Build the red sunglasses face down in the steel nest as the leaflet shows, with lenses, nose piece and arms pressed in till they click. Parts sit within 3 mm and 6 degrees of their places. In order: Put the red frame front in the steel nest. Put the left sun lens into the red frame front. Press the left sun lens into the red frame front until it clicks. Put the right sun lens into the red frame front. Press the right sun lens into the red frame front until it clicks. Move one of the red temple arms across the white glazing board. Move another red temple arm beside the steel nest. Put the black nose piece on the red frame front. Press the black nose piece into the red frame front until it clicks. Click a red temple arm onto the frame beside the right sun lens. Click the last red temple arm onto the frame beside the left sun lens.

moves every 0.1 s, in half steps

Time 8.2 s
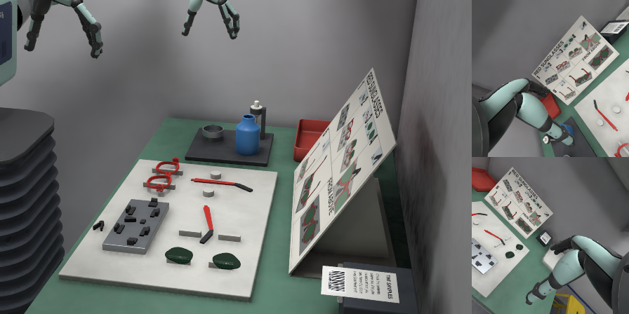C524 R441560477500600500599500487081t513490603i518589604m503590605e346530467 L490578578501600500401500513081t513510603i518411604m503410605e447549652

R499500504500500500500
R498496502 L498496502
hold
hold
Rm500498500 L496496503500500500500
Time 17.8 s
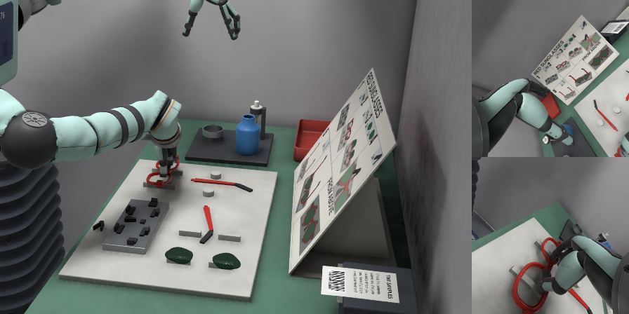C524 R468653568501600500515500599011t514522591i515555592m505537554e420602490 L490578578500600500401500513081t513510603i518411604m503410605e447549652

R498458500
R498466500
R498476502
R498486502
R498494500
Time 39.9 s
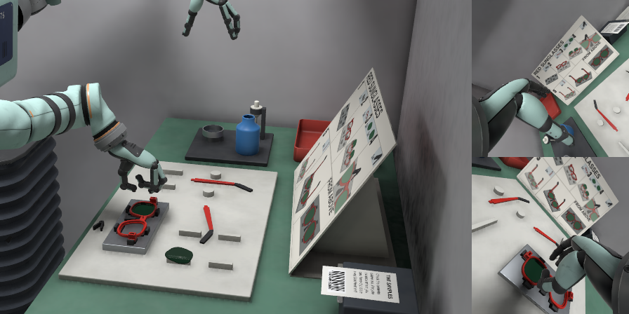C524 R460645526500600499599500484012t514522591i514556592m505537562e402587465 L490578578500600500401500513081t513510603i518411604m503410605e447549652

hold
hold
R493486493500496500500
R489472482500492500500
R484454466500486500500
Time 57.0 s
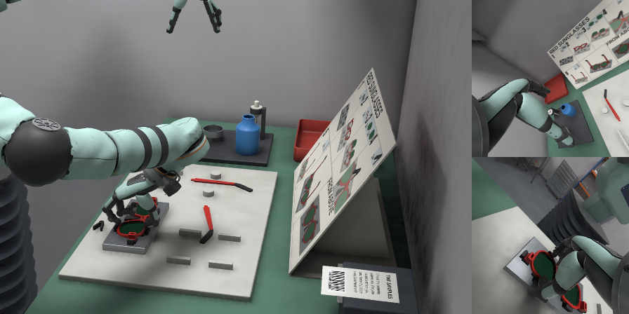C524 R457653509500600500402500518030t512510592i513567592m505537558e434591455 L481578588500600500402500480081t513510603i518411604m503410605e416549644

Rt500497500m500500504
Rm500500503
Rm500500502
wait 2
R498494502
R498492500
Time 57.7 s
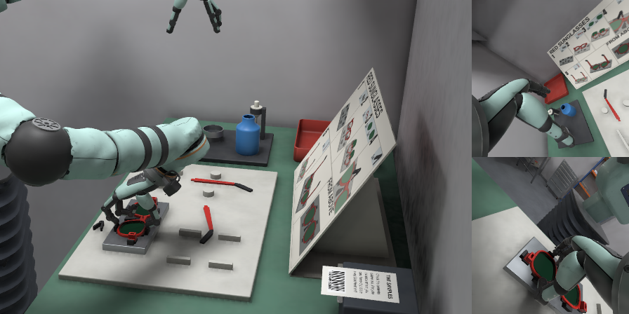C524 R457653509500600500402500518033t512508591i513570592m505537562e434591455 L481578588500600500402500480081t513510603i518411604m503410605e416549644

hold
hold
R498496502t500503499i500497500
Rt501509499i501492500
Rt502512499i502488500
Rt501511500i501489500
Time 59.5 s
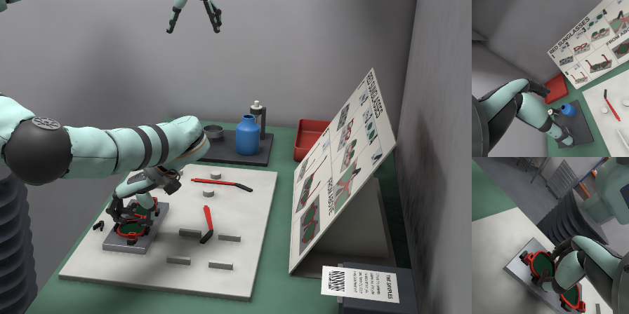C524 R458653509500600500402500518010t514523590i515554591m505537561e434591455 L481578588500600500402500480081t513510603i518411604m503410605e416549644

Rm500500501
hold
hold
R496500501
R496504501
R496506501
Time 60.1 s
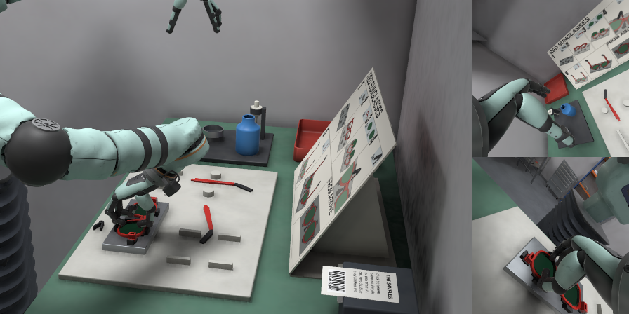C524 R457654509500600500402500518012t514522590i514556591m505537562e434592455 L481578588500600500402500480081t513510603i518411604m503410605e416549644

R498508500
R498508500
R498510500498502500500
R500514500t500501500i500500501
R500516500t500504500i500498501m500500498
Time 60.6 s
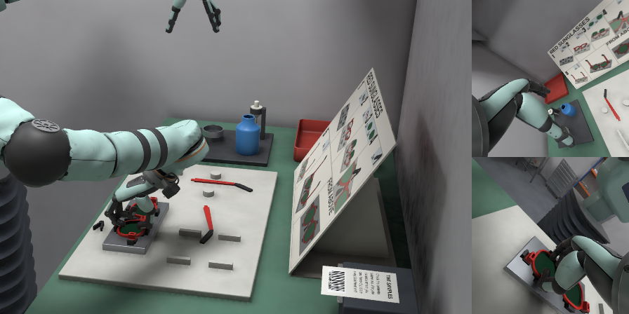C524 R457655509500600500402500519011t514523589i515556589m505537562e434592456 L481578588500600500402500480081t513510603i518411604m503410605e416549644

R498518500i500498501m500500497
R498518498
Rm500500497
hold
hold
R498512498i500499502m500500497
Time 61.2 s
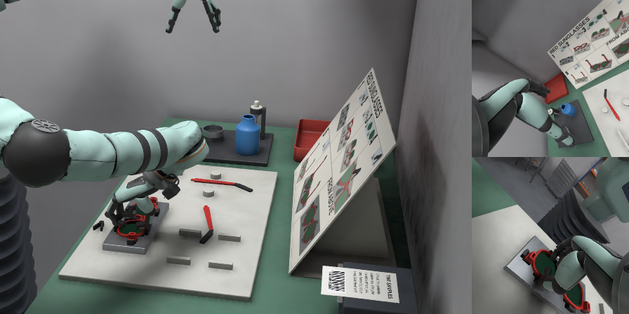C524 R457655509500600500402500519008t514525588i515554589m505537557e434593456 L481578588500600500402500480081t513510603i518411604m503410605e417549644

R498504498
R498492498
R498478500t500498502i499501502
R498460500t500497501i499503501m500499506
R496452501t500497501m500500507
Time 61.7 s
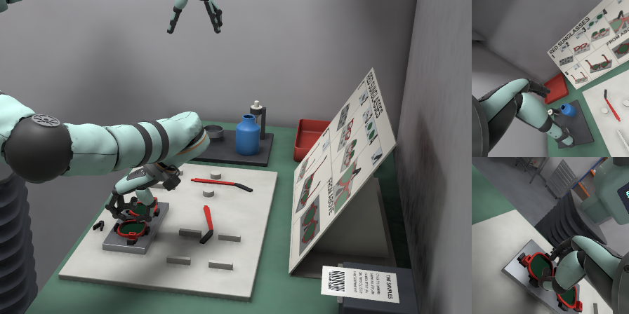C524 R457649508500600500402501519009t514524590i514556591m505536558e434590455 L481578588500600500402500480081t513510603i518411604m503410605e416549644

R496460501m500500505
R498474502m500501503
R500486502
hold
R498496500
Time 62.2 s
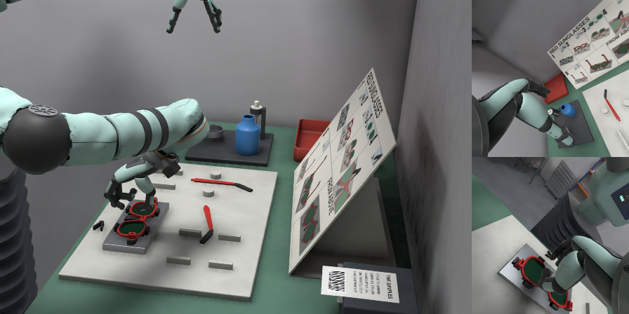C524 R457645509500600500402500519011t514523591i514557591m505537562e435586454 L481578588500600500402500480081t513510603i518411604m503410605e416549644

hold
hold
hold
hold
R506496511500506500500t500501500i500498500
R514494524500516500500t500502499m500500499
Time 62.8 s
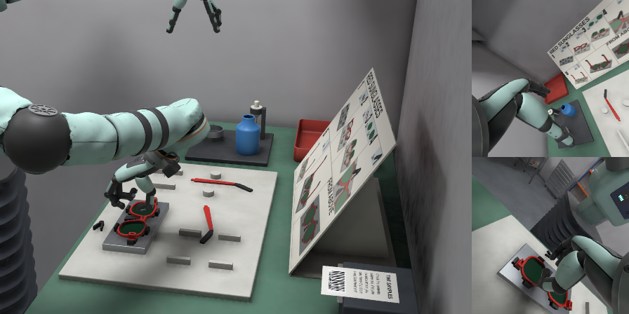C524 R458645509500600500402500521011t514523591i514557591m505537562e435586455 L481578588500600500402500480081t513510603i518411604m503410605e416549644

R528490541500530500500t500501500m499500500
R540486555500544500500t500502499i500499499m500500499
R552486571500554498500t500500501i500499500m500500501
R558488580500562498500t500501500i500498500m501500500
R562490584502566498500t500502499i500496499m500500497e523506548
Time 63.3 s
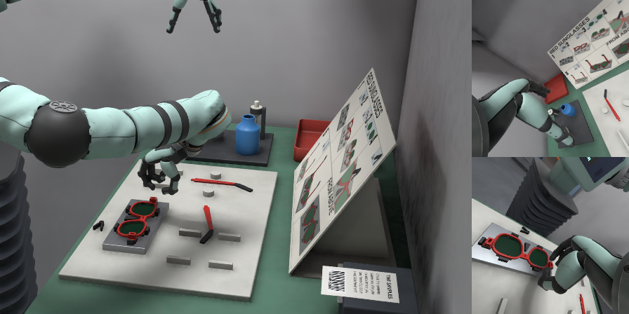C524 R471642525499600499420500560008t514525591i515555591m505537562e440588464 L481578588500600500402500480081t513510603i518411604m503410605e416549644

R563492587502566498500t500499500i500500501m500500501e521504550
R563498587500566498500t500499500i500501500m500500501e520508554
R563504587501568496500m500500502e518510555
R564510585501568496500i500501500e515510559
R564512585503566496500e512508565
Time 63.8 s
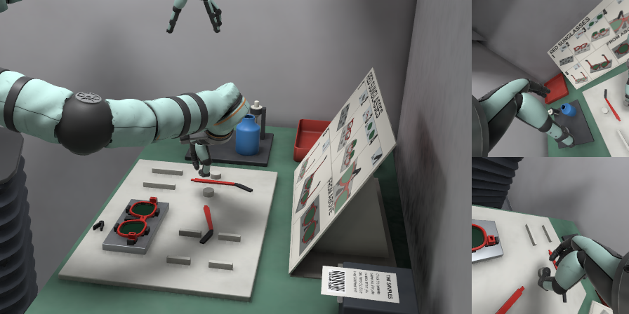C524 R489644549499600499470501596009t514524590i515554591m505536562e446589479 L481578588500600500402500480081t513510603i518411604m503410605e416549644

R559518578503562496500e510508564
R552522569501556496500
R538524554501542496500
R526520538501530496500
R513516520501518496500
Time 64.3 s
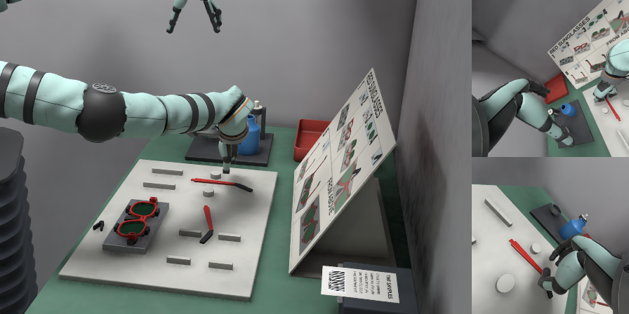C524 R502650565499600500515501599009t514524590i515555592m505537562e447591495 L481578588500600500402500480081t513510603i518411604m503410605e416549644

R503510507
R498504502
hold
hold
hold
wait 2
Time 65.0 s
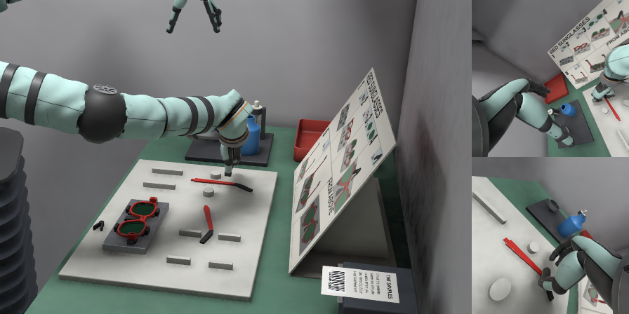C524 R503652566500600500518500598009t514524590i515555592m505537562e447592496 L481578588500600500402500480081t513510603i518411604m503410605e416549644

hold
R496496497
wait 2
R496496499
hold
R496498499
R496504499
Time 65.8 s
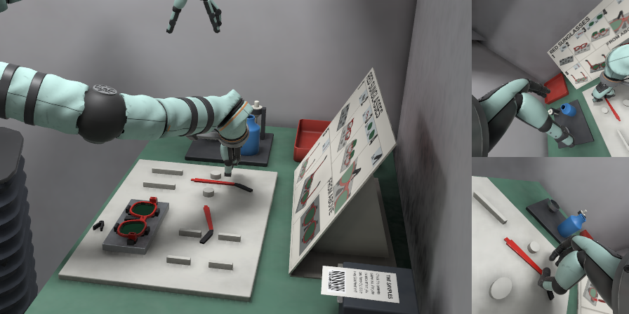C524 R503652566500600500518500598009t514524590i515555592m505537562e447592495 L481578588500600500402500480081t513510603i518411604m503410605e416549644

R498510500
R498516500
R498522498
R496520499
R496514499
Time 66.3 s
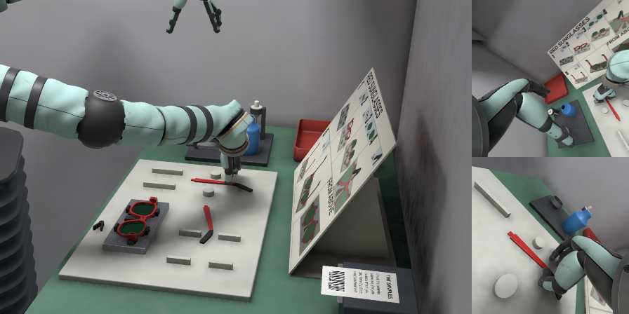C524 R503658566500600500518500598009t514524590i515555592m505537562e446596497 L481578588500600500402500480081t513510603i518411604m503410605e416549644

R496508499
R496504499
R498500500
R498498500
hold
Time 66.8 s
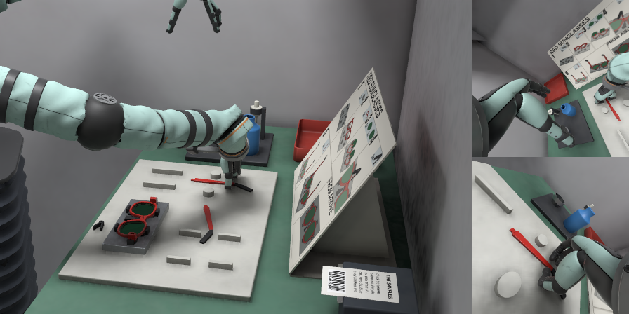C524 R503660566500600500518500598009t514524590i515555591m505537562e446597498 L481578588500600500402500480081t513510603i518411604m503410605e416549644

hold
Rt500505500i500495500
hold
hold
Ri500495500
Ri500495500
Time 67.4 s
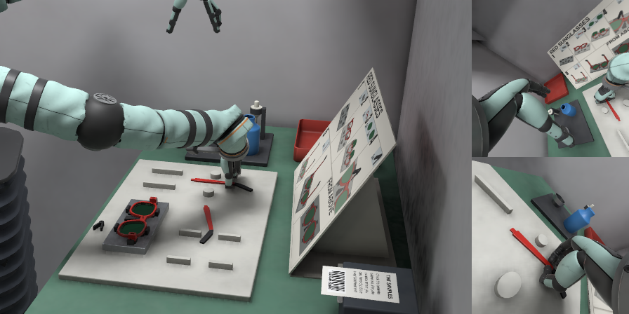C524 R503660566500600500518500598001t514529590i515548592m505537562e446597498 L481578588500600500402500480081t513510603i518411604m503410605e416549644

Rt500501500
Rt500498500i500499500
Rt501501499i501498499m500500499
Rt501503498i501497498m500500497
hold
Rt500504499i500497499m500500497
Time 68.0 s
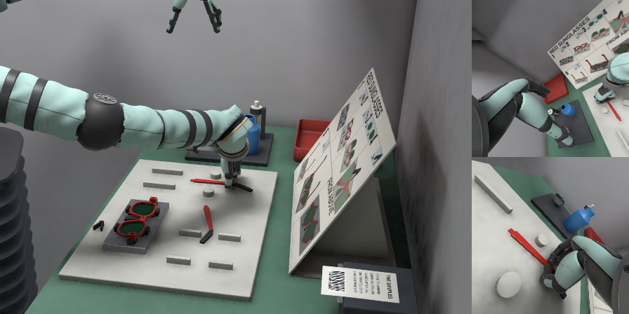C524 R503660566500600500518500598000t515529590i516546591m505537560e446597498 L481578588500600500402500480081t513510603i518411604m503410605e416549644

Rm500500497
hold
Rm500500497
hold
R496496499
R496492499i501496498m500501498
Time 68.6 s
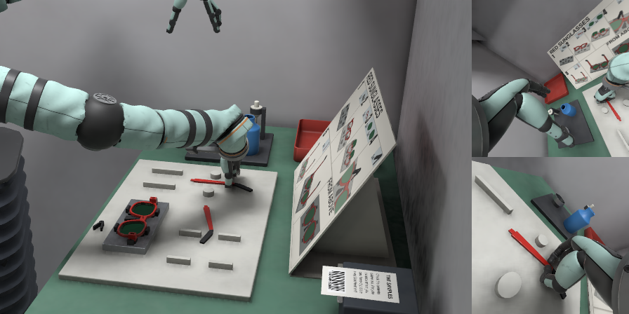C524 R503659566500600500518500598000t514529590i516546592m506537556e446597498 L481578588500600500402500480081t513510603i518411604m503410605e416549644

R496484499
R496476499
R496466499
R496458497
R496462499
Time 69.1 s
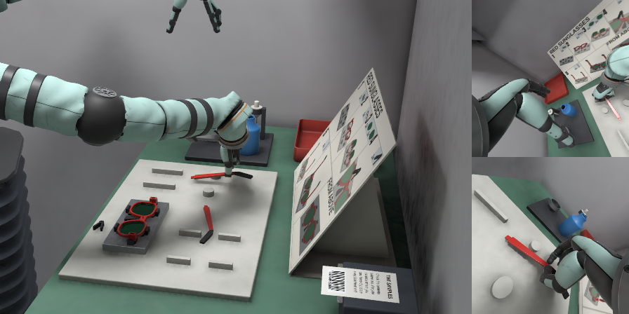C524 R503653566500600500518500598000t514529590i516546592m506538554e447593495 L481578588500600500402500480081t513510603i518411604m503410605e416549644

R498470500
R498480500
hold
Rt501505498
hold
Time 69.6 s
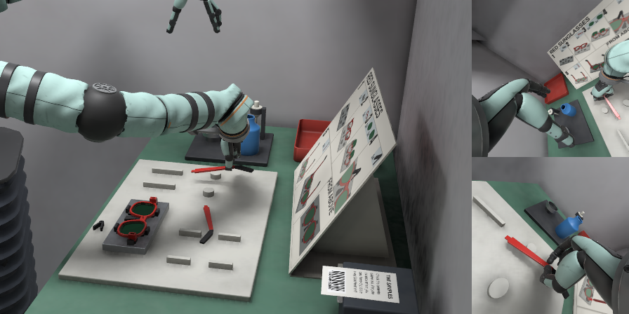C524 R503649566500600500518500598000t514529590i516546592m506538554e448591495 L481578588500600500402500480081t513510603i518411604m503410605e416549644

hold
hold
R497494493500506500500
R497492483500510500500e501488480
R496488471500516500500
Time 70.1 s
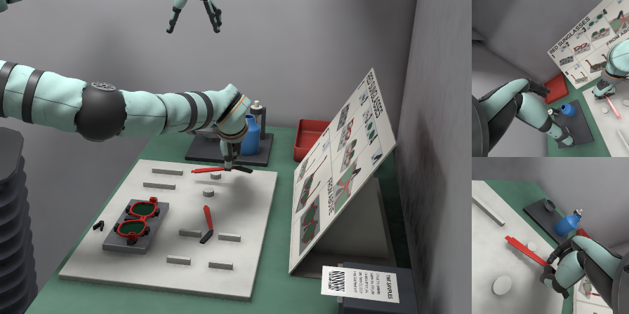C524 R503649563500600500523500597000t515529590i516546592m506538554e448590492 L481578588500600500402500480081t513510603i518411604m503410605e416549644

R496486461500524500500
R495482451500530500500
R496482445500534500500
R497482441500536500500
R497482441500536500500
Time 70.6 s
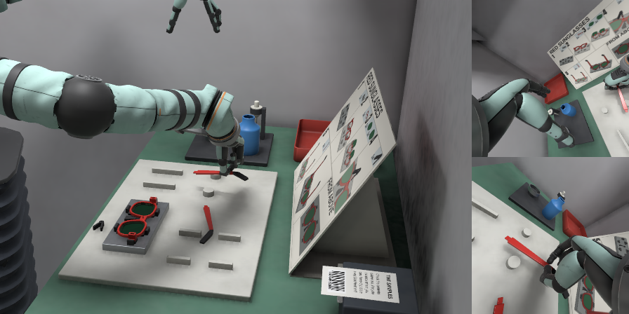C524 R503645549501600500552500585000t515529590i516546592m506538554e446582476 L481578588500600500402500480081t513510603i518411604m503410605e416549644

R497484441500536500500
R497486441500536500500
R497488443500536502500
R497488443500536502500
R497490441500536500500
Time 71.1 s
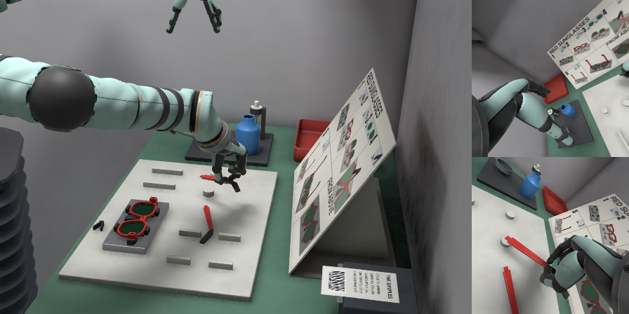C524 R502642532501600500578500563000t515529590i516546592m506538554e442574463 L481578588500600500402500480081t513510603i518411604m503410605e416549644

R497492441500536500500
R497494441500536502500e484484473
R497496443500536502500
R497496443498536500500
R497498443498536500500
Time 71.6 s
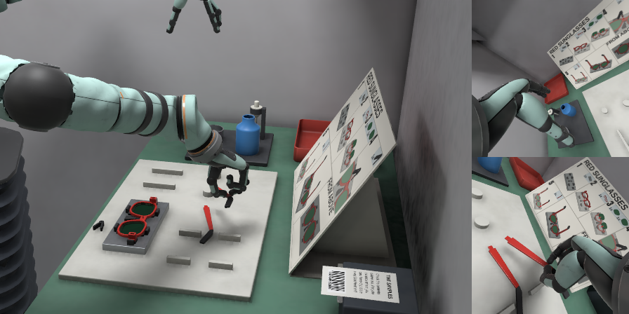C524 R502641516500600500595500533000t515529590i516546592m506538554e436571455 L481578588500600500402500480081t513510603i518411604m503410605e416549644

R497500443500536500500
R497500443500536500500
R497500441498538500500
R497504443498536500500
R498506447500532500500
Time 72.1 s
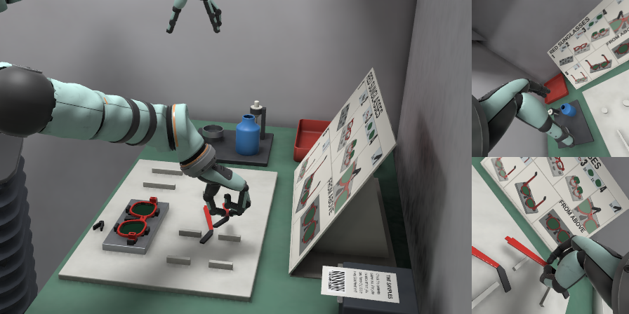C524 R502643499500600500600500499000t515529590i516546592m506538554e432570449 L481578588500600500402500480081t513510603i518411604m503410605e416549644

R497506453500530500500
R498510463498524500500
R498514475498516500500
R498516488500508500500
R497514495500504500500
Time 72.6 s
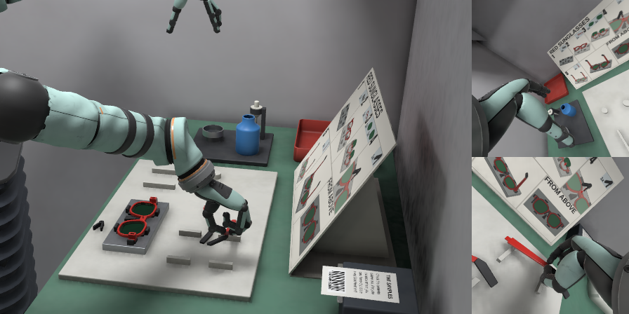C524 R502647492500600500598500482000t515529590i516546592m506538554e430572447 L481578588500600500402500480081t513510603i518411604m503410605e416549644

R496510499
R498504502
R498500502
hold
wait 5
R497494504
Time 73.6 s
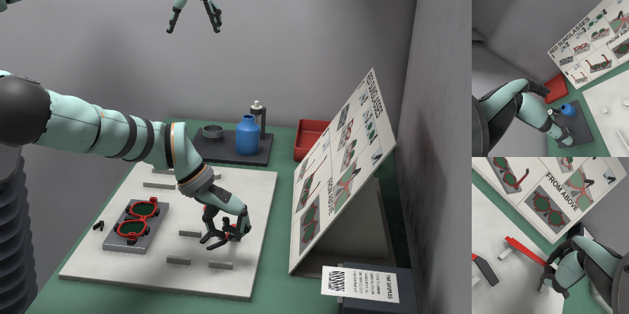C524 R502649491500600500598500482000t515529590i516546592m506538554e430573447 L481578588500600500402500480081t513510603i518411604m503410605e416549644

hold
hold
hold
R500500502
R499504504
R497508504500498500500
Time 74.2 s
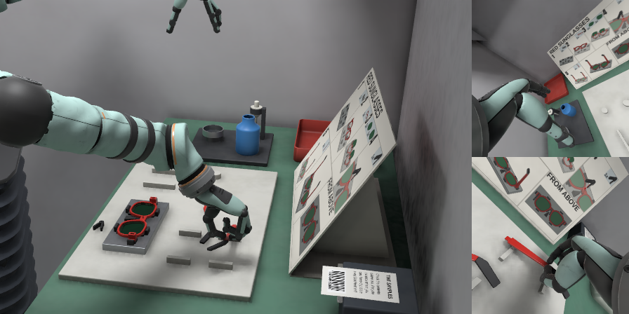C524 R502649492500600500598500482000t515529590i516546592m506538554e431574448 L481578588500600500402500480081t513510603i518411604m503410605e416549644

R497512504
R497512504500498500500
R497512504e510504512
R498510502e505504507
R498508502e505508507
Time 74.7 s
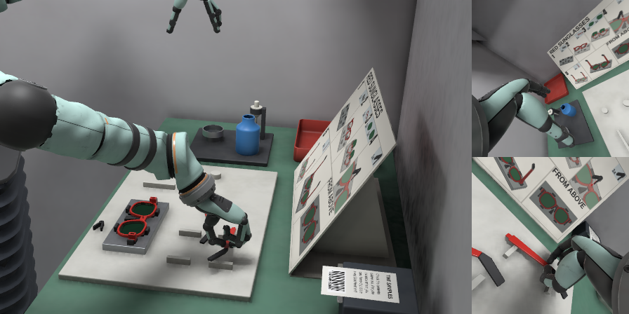C524 R502654492500600500599500483000t515529590i516546592m506538554e432575449 L481578588500600500402500480081t513510603i518411604m503410605e416549644

R498508502
R498508502
R498506502
R498504502
hold
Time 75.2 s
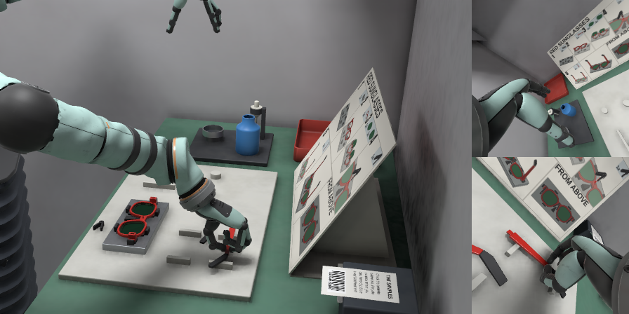C524 R502656493500600500599500483000t515530590i516546592m506538554e432576449 L481578588500600500402500480081t513510603i518411604m503410605e416549644

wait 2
Rt501502499i500498499
Rt500500501i500499500
Rt500499500i500501500
Rt500498500i500502500
Rt500497500i500503500
Rt500496500i500504500
Rt500494501i499507500m500499503
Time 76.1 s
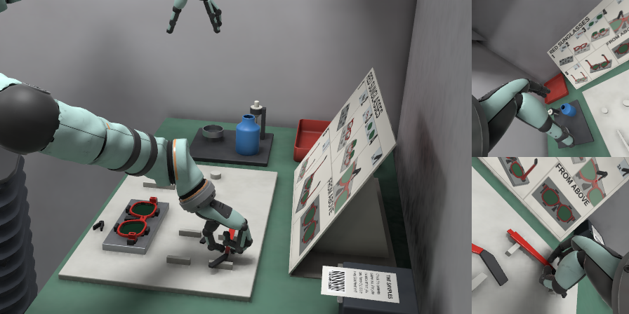C524 R502657493500600500599500483004t515527590i516549592m506538554e432577449 L481578588500600500402500480081t513510603i518411604m503410605e416549644

Rt500497500m500500505
Rm500500505
Rm500500505
R498494502
R498492502
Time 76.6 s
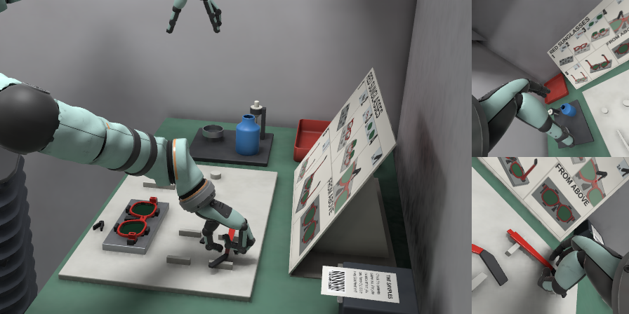C524 R502656493500600500599500483009t515524590i515555592m506537561e432577449 L481578588500600500402500480081t513510603i518411604m503410605e416549644

R498484500m500500501
R498472500
R496464501
R495458503
R498458502
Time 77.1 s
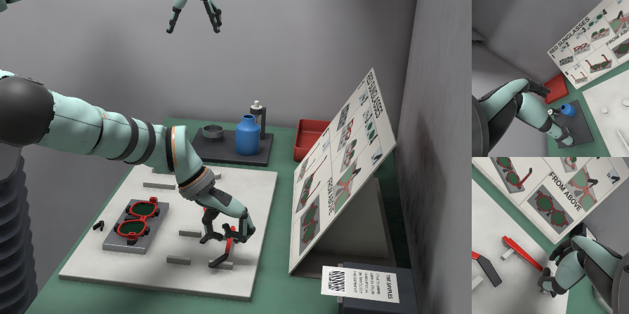C524 R502649492500600500599500483009t515524590i515555592m506537562e431573448 L481578588500600500402500480081t513510603i518411604m503410605e416549644

R498468502
R498480502
hold
hold
hold
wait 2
